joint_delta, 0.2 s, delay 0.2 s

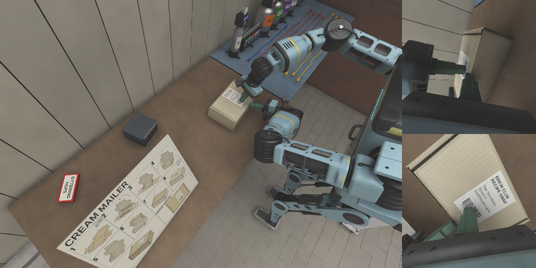R joints 114 6 -118 70 100 -59 -11, 564 -8 91, 12 8 -99, 95 -29 9, 0. L joints 84 6 -110 97 -10 -99 21, 511 -16 83, 96 7 -27, -27 -3 -96, 0. Torso joints 461. Base. Camera 356 690 858, 27 -44 -86, -78 -62 7

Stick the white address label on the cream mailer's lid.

R542553520559510467494501 L532564568612617496438500 T499 B500500500
